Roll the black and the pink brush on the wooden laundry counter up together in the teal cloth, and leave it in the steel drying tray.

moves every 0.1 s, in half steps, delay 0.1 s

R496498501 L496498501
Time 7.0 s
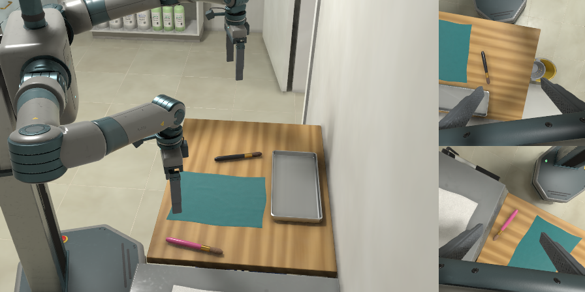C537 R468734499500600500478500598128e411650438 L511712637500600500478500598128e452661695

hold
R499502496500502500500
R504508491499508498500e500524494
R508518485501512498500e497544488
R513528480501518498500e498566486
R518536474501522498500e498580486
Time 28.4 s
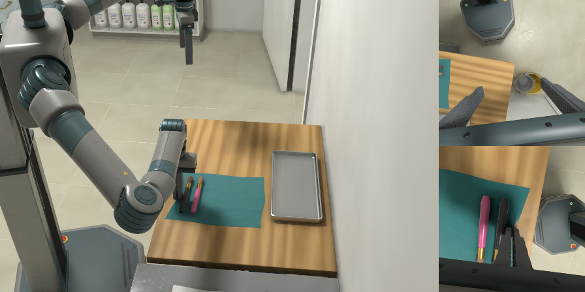C537 R465783550500600500401500511004e450714466 L468712665500600500478500598128e423660735

R508504498
hold
R502502499
hold
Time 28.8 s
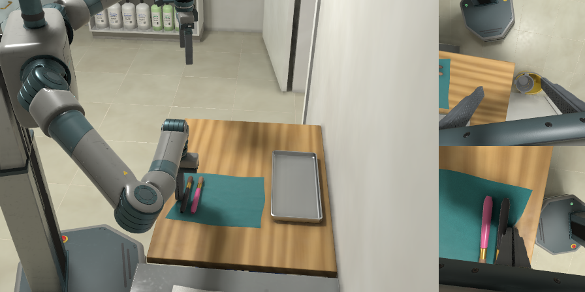C537 R466783550500600500401500512002e450714466 L468712665500600500478500598128e423660735

hold
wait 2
R502492499501500512500
R506484498503500526500
R512476499505500538500
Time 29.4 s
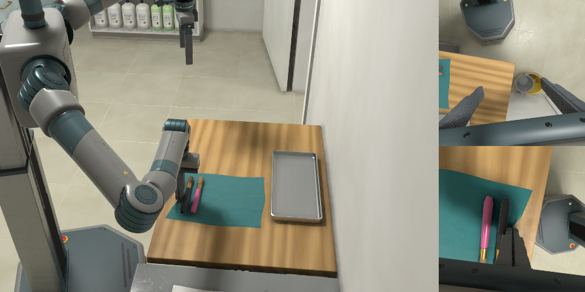C537 R467783550497600500401497512002e451713467 L468712664500600500478500598128e423660735

R516470498506500542500
R520470498506500544500
R527472499506500544500
R532478497506500544500
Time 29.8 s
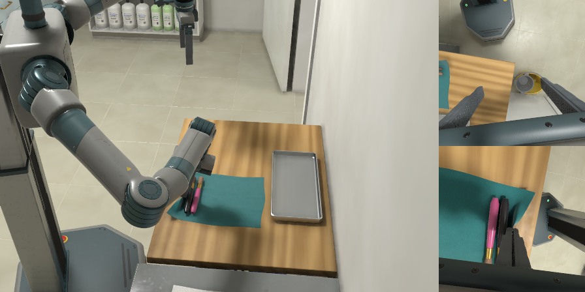C537 R471778549468595504406468511002e455711470 L468712664500600500478500598128e423660735

R538482495506500542500
R543490496505498540500
R548496494504498536500
R551500496503500532500e545500564
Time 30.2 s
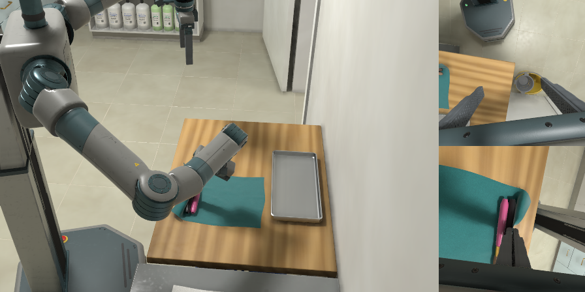C537 R477776548448585507415448509002e459712475 L468712664500600500478500598128e423660735

R553504495501500527500e545490562
R553510495501500516500e541488557
R550514494e535486548
R548518494e531484543
